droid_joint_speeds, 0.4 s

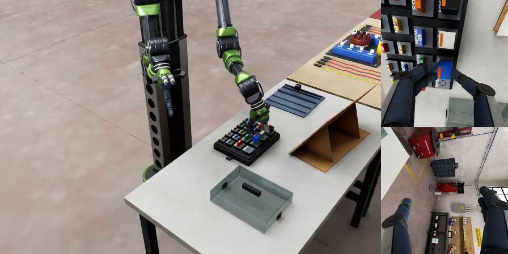R joints 31 -1 141 0 -100 -1, 504 -470 1258, 85 -49 -17, 15 -8 99, 126, tips 0 -75 146, 12 74 147, -12 74 147. L joints -33 25 65 -25 -62 -136, 595 -66 920, -5 -1 -100, 99 9 -5, 22, tips 0 19 144, 12 -20 146, -12 -20 146. Torso joints 763. Base. Camera 1425 -1189 1966, -61 54 -58, 68 73 -4

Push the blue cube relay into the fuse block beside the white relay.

[0.00, 0.00, 0.00, 0.00, 0.00, 0.00, 0.00, 0.000, 0.000, 0.000, 0.000, 0.000, 0.000, 0.000, 0.000, 0.000, 0.01, 0.04, -0.08, 0.03, 0.01, -0.01, 0.94, 0.000, 0.000, 0.000, 0.000, 0.000, 0.000, 0.000, 0.000, 0.000, 0.000, 0.000, 0.000, 0.000]
